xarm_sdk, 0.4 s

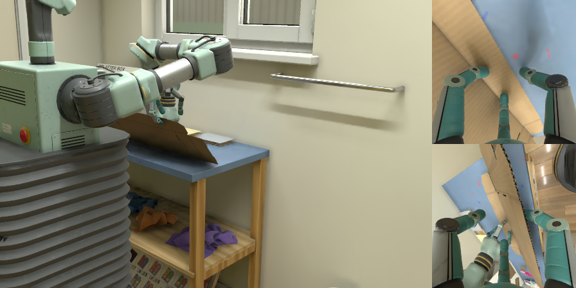R 455 -23 175, 39 -1 -92, -58 77 -25, 73, tips 0 -45 147, 38 22 146, -38 23 147. L 581 113 23, -2 0 -100, 100 -1 -2, 61, tips 0 39 147, 33 -19 147, -33 -19 147. Base. Camera -593 -1152 483, 73 63 -26, 66 -75 2
right.set_servo_cartesian([455.4, -23.3, 174.6, -164.5, 17.4, -138.2])
right.set_gripper_position(435)
right.move_thumb(0.0, -45.0, 146.6)
right.move_index(37.5, 21.9, 146.2)
right.move_middle(-38.5, 22.6, 146.9)
left.set_servo_cartesian([581.2, 112.6, 22.8, -179.1, -0.2, 89.3])
left.set_gripper_position(363)
left.move_thumb(0.0, 39.0, 146.6)
left.move_index(32.9, -18.9, 146.8)
left.move_middle(-33.3, -18.7, 146.6)
base.move(0.0, 0.0, 0.0)

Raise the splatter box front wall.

right.set_servo_cartesian([424.4, -22.8, 137.7, -164.5, 17.4, -138.2])
right.set_gripper_position(432)
right.move_thumb(0.0, -44.6, 146.8)
right.move_index(36.6, 22.0, 146.2)
right.move_middle(-38.8, 22.8, 147.0)
left.set_servo_cartesian([581.2, 112.4, 20.5, -179.3, -0.2, 89.2])
left.set_gripper_position(416)
left.move_thumb(0.0, 41.0, 146.6)
left.move_index(35.9, -21.0, 146.7)
left.move_middle(-40.3, -22.7, 147.6)
